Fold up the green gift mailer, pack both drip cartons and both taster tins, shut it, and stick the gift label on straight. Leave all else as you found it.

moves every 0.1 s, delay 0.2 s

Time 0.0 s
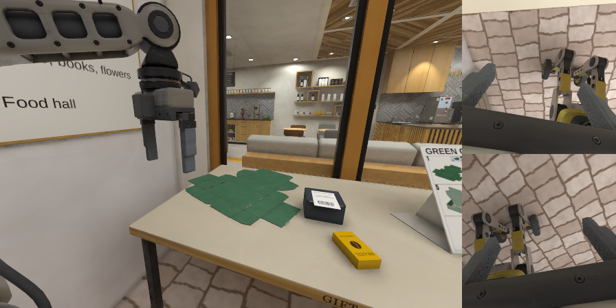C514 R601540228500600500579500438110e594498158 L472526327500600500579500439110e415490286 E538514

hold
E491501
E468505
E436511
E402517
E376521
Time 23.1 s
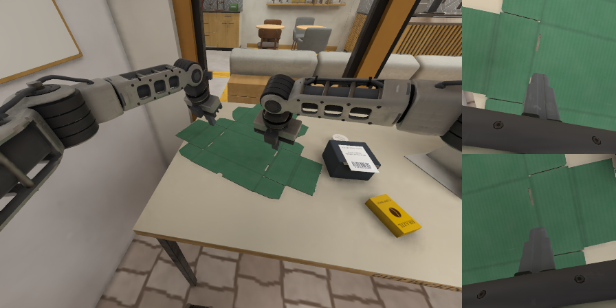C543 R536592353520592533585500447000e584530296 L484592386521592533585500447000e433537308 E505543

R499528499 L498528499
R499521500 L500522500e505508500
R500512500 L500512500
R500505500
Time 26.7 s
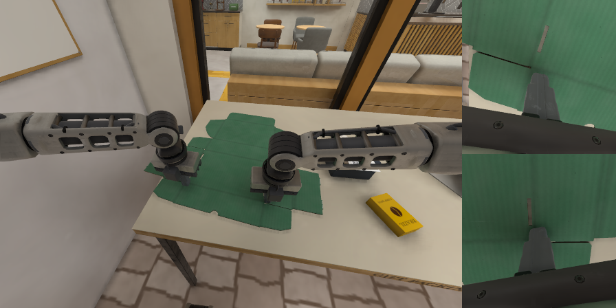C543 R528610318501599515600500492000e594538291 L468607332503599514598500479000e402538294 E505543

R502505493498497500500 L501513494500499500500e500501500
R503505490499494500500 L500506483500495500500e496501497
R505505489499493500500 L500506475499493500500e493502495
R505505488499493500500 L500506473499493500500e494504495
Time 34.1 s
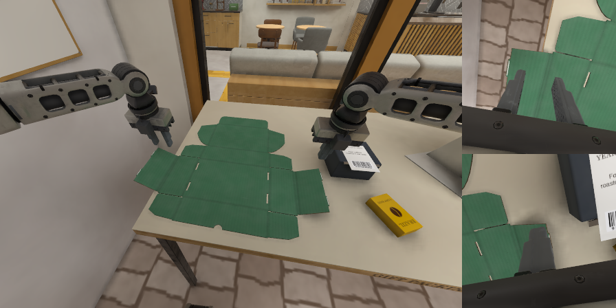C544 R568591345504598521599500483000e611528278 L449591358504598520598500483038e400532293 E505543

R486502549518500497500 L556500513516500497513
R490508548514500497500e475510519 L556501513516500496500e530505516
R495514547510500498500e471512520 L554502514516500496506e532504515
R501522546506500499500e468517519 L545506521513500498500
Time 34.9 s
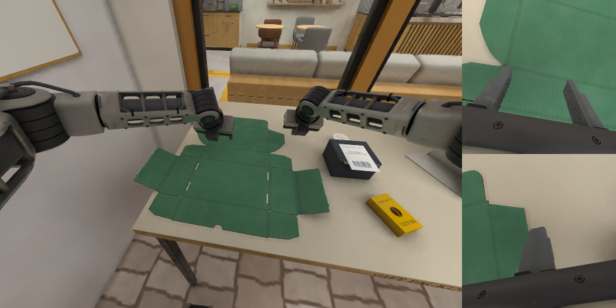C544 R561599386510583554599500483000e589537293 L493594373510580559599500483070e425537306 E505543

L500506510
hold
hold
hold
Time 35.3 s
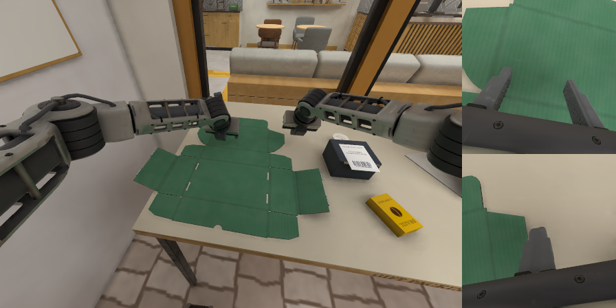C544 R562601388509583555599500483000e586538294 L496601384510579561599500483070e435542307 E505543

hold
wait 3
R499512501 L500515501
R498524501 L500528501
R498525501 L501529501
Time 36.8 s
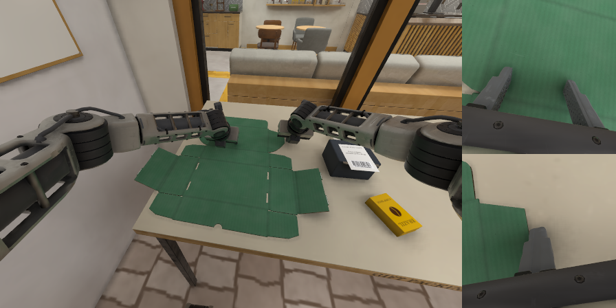C543 R559610389510583555598500483000e582544296 L496609385511578562599500483070e437547307 E505543

R497494502
R496491502
R495490502
R494488502
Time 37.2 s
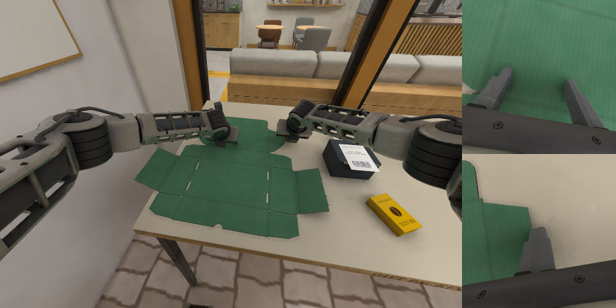C543 R558609389510583555598499483000e581543296 L496609385511578562599500483070e436547307 E505543

R492485502
R490484503
R487485503
R484486504e492490504
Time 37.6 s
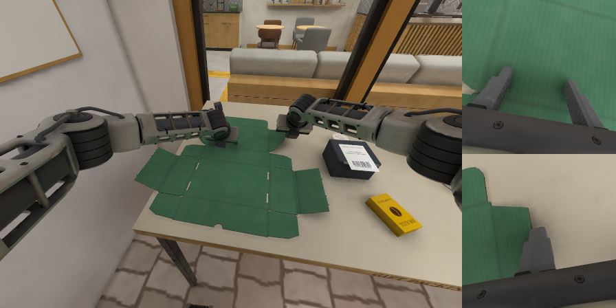C543 R557604389510583555598499482000e582541296 L496609385511578562599500483070e436547307 E505543

R482488504
R480492504
R480495504 L500511498
R485499503
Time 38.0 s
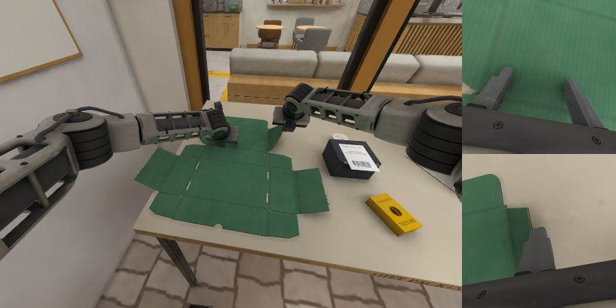C543 R553597390511583555598499482000e579537297 L496609385511578562599500483070e436547307 E505543

R494503502
R510506499
R522508497500500501500 L499508498
R530509496500500502500 L498494494498501500500
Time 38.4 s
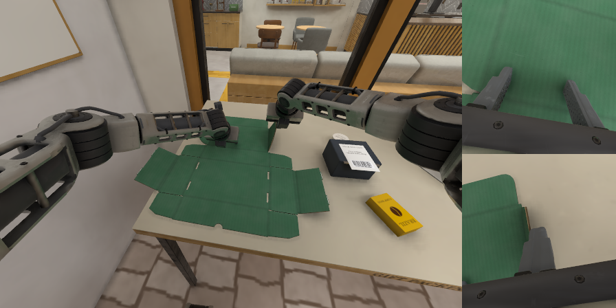C543 R548595391510583555598500483000e576537298 L496609385511578562599500483070e436547307 E505543

R531507496501500505510 L497479488499502500500e484484500
R520504497503500510509 L494476475501505499500
R506500500504500515505 L490488460502507499497
R498500501504500517500 L487499452503508499500
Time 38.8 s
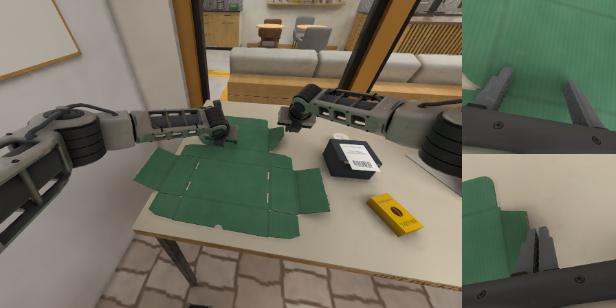C544 R559599388507583555598503483010e586538294 L496605382512578561598500482070e433544307 E505543

R498499502504500517508e514507492 L488501450503508499497
R499500501504501517500 L489501449503509499500
R499499502504501517507 L488501450503509499500e465502481
R498499501504500517500 L487501450504509499500e467501480
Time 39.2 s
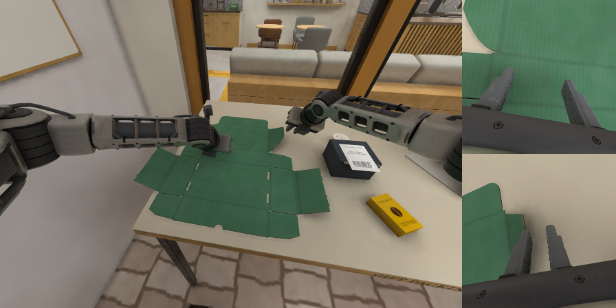C544 R560599389488579560595527483021e593542290 L491602363520575563596499471064e416543302 E505543

R499498502504500518506 L488501449504509498497e469502478
R499498502504500518500 L489501450503508498500
R499498502504500516500 L489503454503507499500
R499499501502500510500 L492509465502506499500
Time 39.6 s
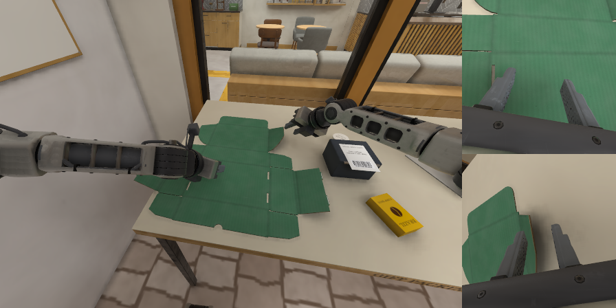C544 R559598390469570565584552485034e598547287 L486602342530571564591500458061e402544293 E505543

L494514477501504499500
R500500500 L497520488501502500500
L499522495
L500515499
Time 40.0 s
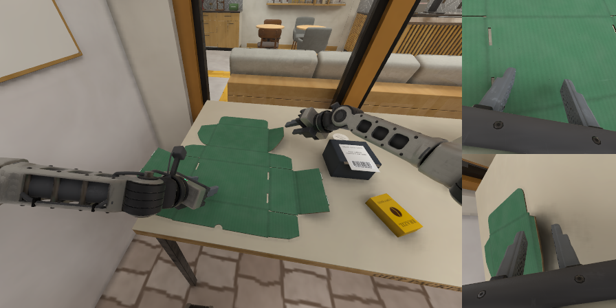C544 R559598390459562567575565487034e599552284 L483605326536568563587500451061e394548285 E505543

L498510499
hold
hold
hold
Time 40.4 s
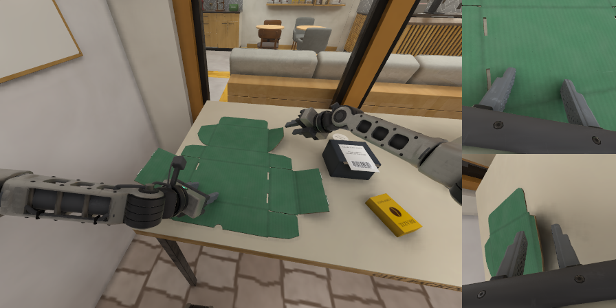C543 R559598390459562567575564487034e599552285 L483609326537566565587500450061e394551284 E505543

hold
hold
R499501501
hold
R500501501
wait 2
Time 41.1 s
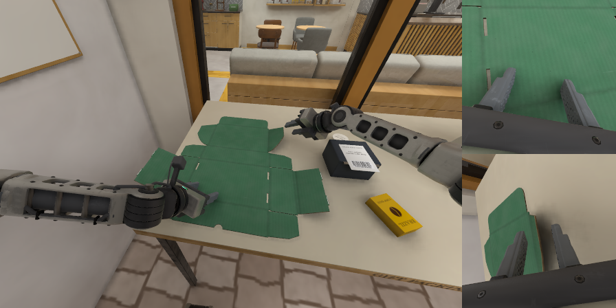C543 R559598390459562567575564487034e599552285 L483609326538566565586500450061e394551284 E505543

R490507503
R481513504
R477514505
R480511505
R480509504
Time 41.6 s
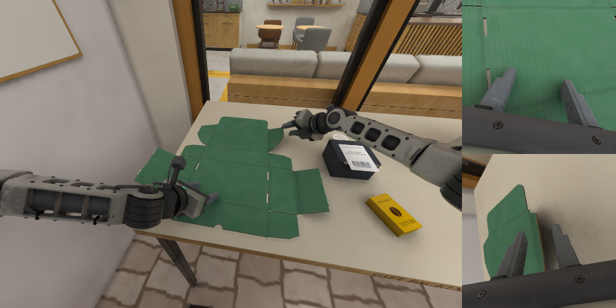C543 R555600391459562567575564487034e596553286 L483609326538566565586500450061e394551284 E505543

R481508504
R488505503
hold
hold
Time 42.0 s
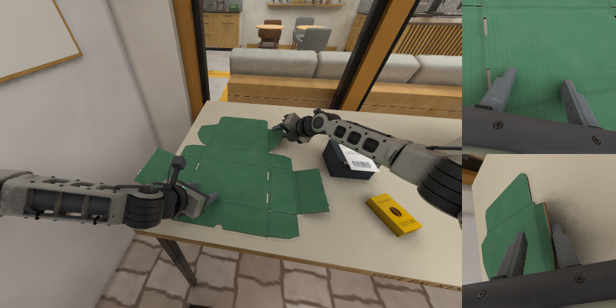C543 R546604393459562567575564487034e590555289 L483609326538566565587500450061e394551284 E505543

R500500500500500500466
hold
hold
hold
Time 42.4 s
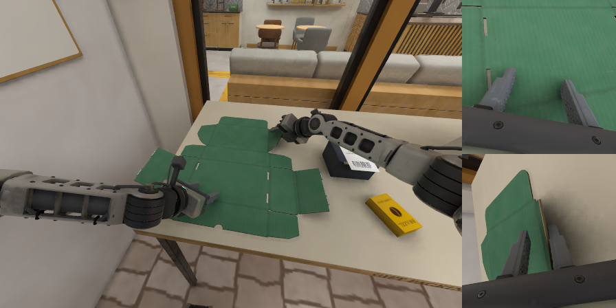C543 R545605393459562567575564487010e590555289 L483609326538566565586500450061e394551284 E505543

R499501501
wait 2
R498486496504493501500e510497496
R497472490508486502500
R496465484509482501500
R497468482508481499500
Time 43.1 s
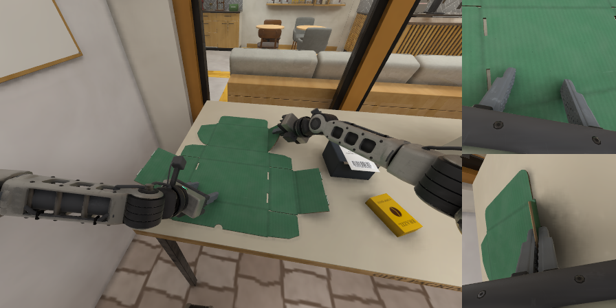C543 R545603392457560567575565490003e591554288 L483609326538566565586500450061e394551284 E505543

R495471479507481498500
R495473477507481496500
R495476475507481495500
R494479475508482494500
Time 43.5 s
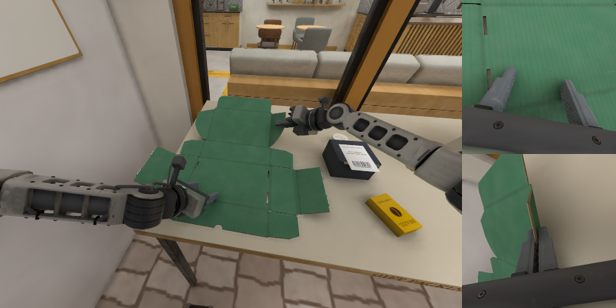C543 R544589385442552563575564517003e600554283 L483609326537566566586501450061e394551284 E505543

R494483474509483493500
R495485474510484493500e515494488
R495488473510485494500e514496488
R495489474511486493500
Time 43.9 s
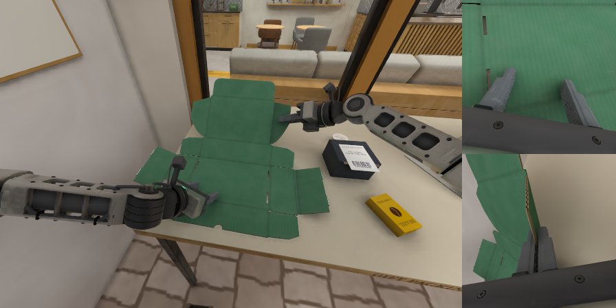C543 R543579375432549555573553543002e606553278 L483609326537566565586501450061e394551284 E505543

R495492474512486492500
R496494474512487492500
R496496474511487491500
R496498475511488490500
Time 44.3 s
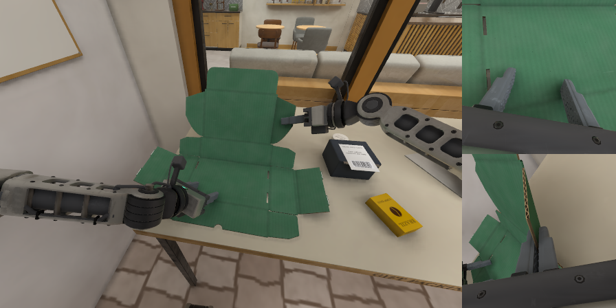C543 R541574364427546550567536565003e613552272 L483608326537566565586501450061e394551284 E505543

R496499476511489489500
R496501477512489489500
R496502478512489489500
R496504480512488490500
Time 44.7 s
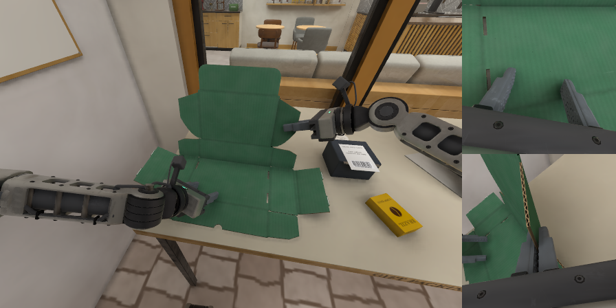C543 R540572353425546547559515579003e617552265 L483608326537566565586501450061e394551284 E505543

R497504482511488491500
R497505484511487491500
R497505485512487491500
R496506485512487491500e503498495
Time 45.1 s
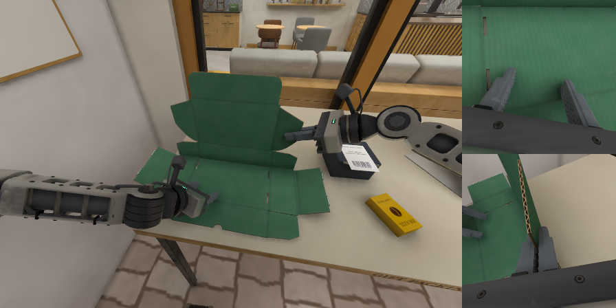C543 R539573344424547545546491588003e621552260 L483608326538566565586500450061e394551284 E505543

R497506486511488490500
R496507487511489490500
R496508488512489489500
R496508488512489489500
